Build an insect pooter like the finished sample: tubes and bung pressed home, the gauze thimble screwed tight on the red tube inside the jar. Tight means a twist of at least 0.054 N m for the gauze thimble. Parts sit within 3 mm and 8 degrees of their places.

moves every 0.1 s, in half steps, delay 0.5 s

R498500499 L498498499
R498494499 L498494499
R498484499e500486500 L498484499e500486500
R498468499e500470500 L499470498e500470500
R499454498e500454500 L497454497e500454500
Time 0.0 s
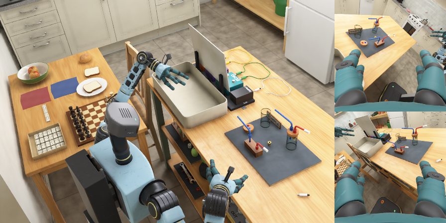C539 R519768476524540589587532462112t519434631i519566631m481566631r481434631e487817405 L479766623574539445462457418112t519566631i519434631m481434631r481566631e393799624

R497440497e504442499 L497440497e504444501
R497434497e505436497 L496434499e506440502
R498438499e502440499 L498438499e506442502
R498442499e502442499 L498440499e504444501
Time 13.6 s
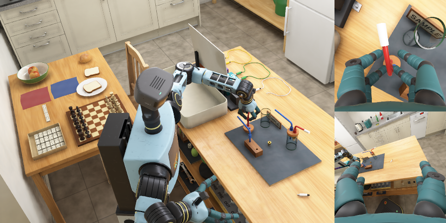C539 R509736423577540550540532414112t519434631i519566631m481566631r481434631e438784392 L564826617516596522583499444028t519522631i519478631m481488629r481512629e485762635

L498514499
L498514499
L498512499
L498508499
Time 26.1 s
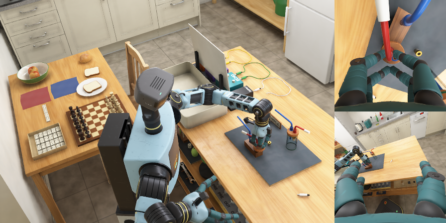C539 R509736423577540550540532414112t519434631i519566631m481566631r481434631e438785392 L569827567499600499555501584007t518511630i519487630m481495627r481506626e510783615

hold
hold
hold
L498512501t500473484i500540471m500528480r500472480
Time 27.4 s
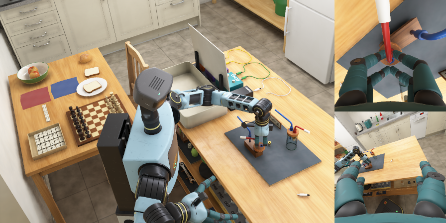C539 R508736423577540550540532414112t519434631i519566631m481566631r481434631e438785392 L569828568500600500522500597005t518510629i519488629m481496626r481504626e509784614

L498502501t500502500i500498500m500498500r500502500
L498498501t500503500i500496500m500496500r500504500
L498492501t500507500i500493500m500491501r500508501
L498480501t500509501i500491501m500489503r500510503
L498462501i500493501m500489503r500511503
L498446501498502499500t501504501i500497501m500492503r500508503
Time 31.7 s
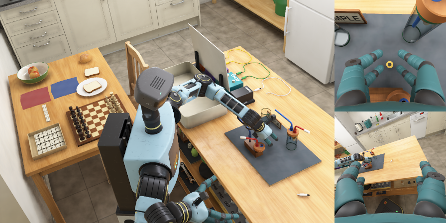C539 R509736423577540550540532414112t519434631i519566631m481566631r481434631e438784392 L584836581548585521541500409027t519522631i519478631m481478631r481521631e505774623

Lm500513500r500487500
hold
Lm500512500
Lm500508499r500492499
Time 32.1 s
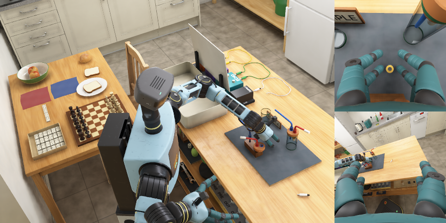C539 R509736423577540550540532414112t519434631i519566631m481566631r481434631e438785392 L585838582548585521541499409027t519522631i519478631m481479631r481521631e505775622

Lm500513497r500487498
Lm500516495r500484496
hold
Lm500516495
hold
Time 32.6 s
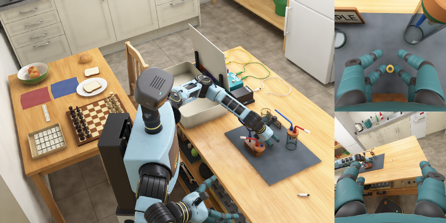C539 R509736423577540550540532414112t519434631i519566631m481566631r481434631e438785392 L585838582548585521541499409027t519522631i519478631m481486633r481514632e505775622

hold
R506502514502498499500t500512500i500488500m500488500r500512500 L499494502
R518506530509494496500 L499486502
R538514557517486490500t500511500i500489500m500489500r500511500 L499470502
R556520580527480487500t500510499i500490499m500490499r500510499 L500456500
R571530601535474481500t500511500i500490500m500490500r500510500 L500440500498500499500
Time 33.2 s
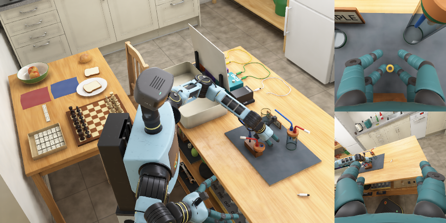C539 R509736423577540550540532414112t519434631i519566631m481566631r481434631e438784392 L585838582548585521541499409027t519522631i519478631m481487634r481513634e505775622

R582536613542472477500t500511500i500489500m500489500r500511500e500538523 L500428500496500501500
R587542618545470473500t500512500i500489500m500489500r500511500 L499416496487500502500
R586546620547472472500t500511500i500489500m500489500r500511500 L500404492478500504500e494462515
R586550620549472472500t500512500i500489500m500489500r500511500 L500392485469500506500
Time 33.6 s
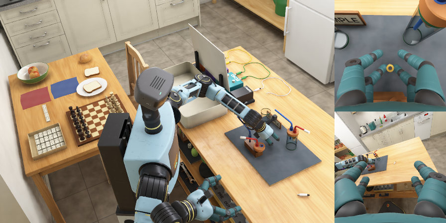C539 R516738433574530560548539421085t519450631i519551631m481551631r481449631e438787393 L585833582548585521541499409027t519522631i519478631m481487634r481513634e505773623

R589554619549474474500t500511500i500489500m500489500r500511500 L502384478460502507500
R589558617546476476500t500505500i500490500m500490500r500510500 L502380471457504506500
R591560619544478477500t500504500i500495500m500495500r500505500e608600603 L504378466453504505500
R590560623540478478500 L503378461451504505500
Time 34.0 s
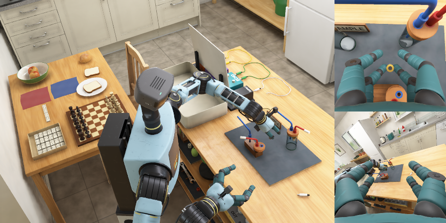C539 R532745454564502577567548443059t519464631i519539631m481539631r481461631e440793396 L586818581547587514541492409027t519522631i519478631m481487634r481513634e504769625

R588558629537478481500t500508499i500491498m500491498r500509498 L502380457449504502500
R585556632530476483500t500501499i500498499m500498499r500502499 L501382452448506500500
R585556632525476486500t500499500 L502384449448506500500
R584554630516476486500 L502388442444508499500
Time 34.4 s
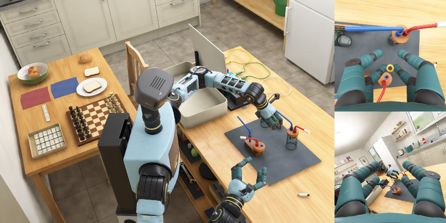C539 R545753470552475582579550465042t519471631i519530632m481530632r481470632e453805405 L586801576544590494540475412027t519522631i519478631m481487634r481513634e503763627

R582554629508476488500 L502394436442508498500
R575548630496474486500 L499406425441510496500
R567542629486476484500 L496422418440510493500
R553524619480480484500 L495448415446508493500
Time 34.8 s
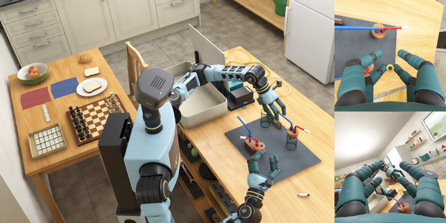C539 R560762491537454581588546486036t519475631i519526631m481526631r481474631e471817431 L587781568543584467538451422027t519522631i519478631m481487634r481513634e504760627

R538508607479484486500 L492472419455506496500
R521496581484490491500 L492492433470504498500
R509492555 L493502452
R503492528 L493504473492502498500
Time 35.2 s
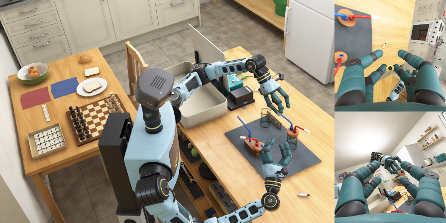C539 R574771513521450584592538500038t519473631i519527631m481527631r481473631e489812449 L587765556541568440534427441027t519522631i519478631m481487634r481513634e506760626

hold
hold
hold
hold
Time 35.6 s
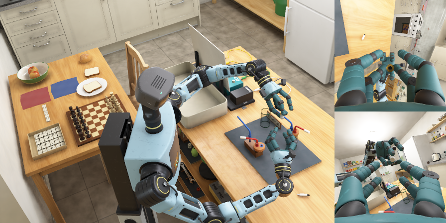C539 R579772528511457590595532504038t519473631i519527631m481527631r481473631e500804456 L586761544541553426531416456027t519522631i519478631m481487634r481513634e506763625

hold
R497498497
R495496496501500498500 L497500495
hold
R495498496
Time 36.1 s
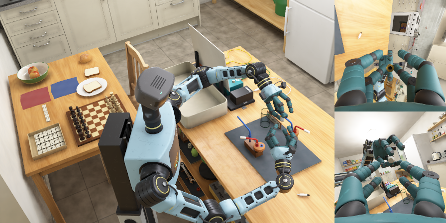C539 R580771530511458590594533504038t519473631i519527631m481527631r481473631e501803457 L586762543541552425530415457027t519522631i519478631m481487634r481513634e506764625

L497498497
hold
R497498497
hold
R498496501500502500500t500505500i500496501m500496501r500504501
R501494513498504501500
R504490524t500505500
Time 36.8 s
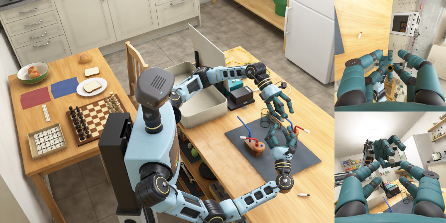C539 R579771530511458590595532504038t519473631i519527631m481527631r481473631e501803456 L586762542541552425530415457027t519522631i519478631m481487634r481513634e507764624

R505486535498504501500t500505500i500495500m500495500r500505500
R505484535t500505500i500494500m500494500r500506500
R503486528499502502500t500505500i500494500m500494500r500506500
R500490515t500505500i500494500m500494500r500506500
Rt500505500i500494500m500494500r500506500
R496496501t500505500i500494500m500494500r500506500
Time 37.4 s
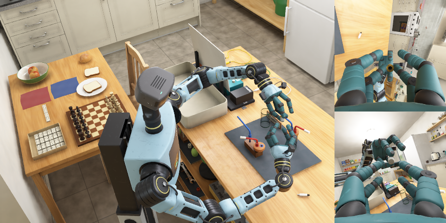C539 R580770533513459590595533501029t519479631i519523631m481523631r481477631e501802458 L586762542541552425530415457027t519522631i519478631m481487634r481513634e507764624

Rt500505500i500494500m500494500r500506500
Rt500500499i500499500m500494500r500506500
Rm500494500r500506500
Rt500499499m500494500r500506500
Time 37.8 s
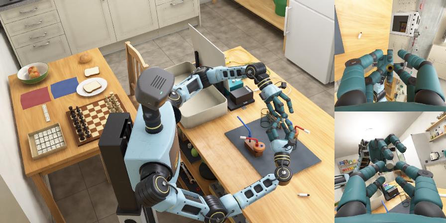C539 R581768537514459590594533501016t519485631i519516631m481516631r481484631e502801460 L586762542541552425530415457027t519522631i519478631m481487634r481513634e507764624

Rm500494500r500506500
Rt500506498i500489496m500493496r500507496
Rt500511496i500481492m500486492r500514492
Rt500515493i500476488m500480487r500520487
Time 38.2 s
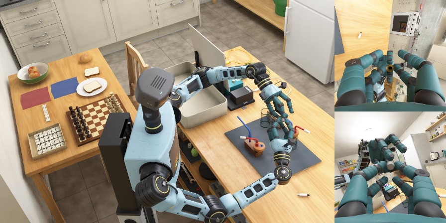C539 R581768537514459590594533501013t519486631i519515632m481510631r481490631e502801460 L586762542541552425530415457027t519522631i519478631m481487634r481513634e507764624

hold
Rt500514494 Lm500512496r500488496
Lm500504499r500496499
L496498499t500501500i500499500m500499500r500501500
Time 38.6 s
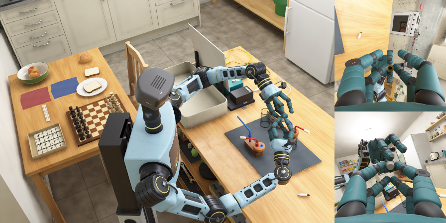C539 R581768537514459590594534501011t519486631i519513631m481506631r481494631e502801460 L586762542541552425530415457027t519522631i519478631m481487634r481513634e507764624

L496496501t500504500i500496500m500497500r500503500
Lt500506500i500494500m500495499r500505499
L492492506t500502500i500498500m500486497r500514497
L488488513502500501500t500498500i500502500m500491497r500510497
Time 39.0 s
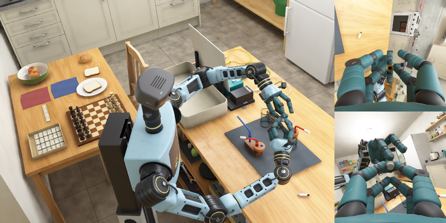C539 R581768538514459590594534501009t519487630i519513631m481505630r481495630e502801460 L586762542541552425530415457027t519522631i519478631m481486634r481513634e507764624

L480482527506502500500i500503500m500495498r500506498
L471478542513506499500r500500499
L461488557530516498500m500501499
L454510568546528499500m500501499
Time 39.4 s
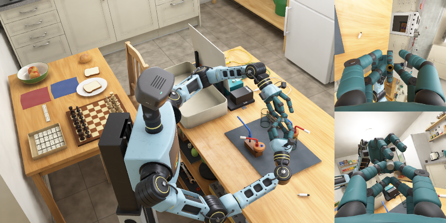C539 R581768537514459590594533501009t519487630i519512631m481505630r481495630e502801460 L586762543541552425530415457035t519526631i519474631m481483634r481517634e506764625

L451546569565540500500
L453580564577548501500m500501500
L456608552578552503500
L461624543577552505500
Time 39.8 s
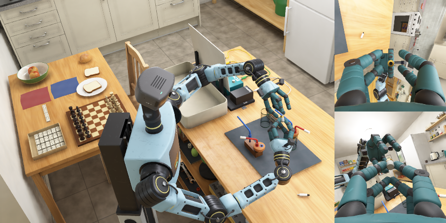C539 R581768537514459590594533501009t519487630i519512631m481505630r481495630e502801460 L583759548539556427529417453030t519523631i519477631m481475632r481524631e503761627

L465636534573552508500
L470640527568552511500
L476642518563550514500
L480638511554544513500
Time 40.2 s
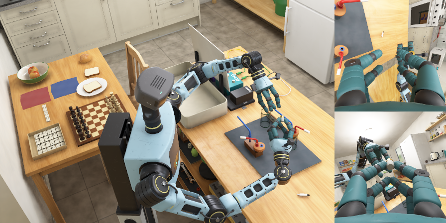C539 R581768537514459590594533501009t519487630i519512631m481505630r481495630e502801460 L575768560526579444514440421030t519523631i519477631m481476631r481524631e504760627

L486626506543534510500e526528474
L491608504529524506500e518524480
L493580502518514503500
L496554501
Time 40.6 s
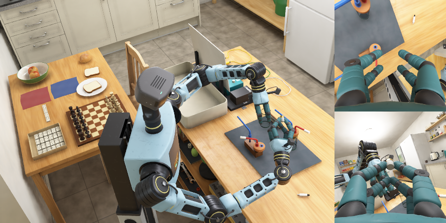C539 R581768537514459590594533500009t519487630i519512631m481505630r481495630e502801460 L569792567509596475488476404030t519523631i519477631m481477631r481524631e507763624

L496528499
hold
L497502497500500500500
hold
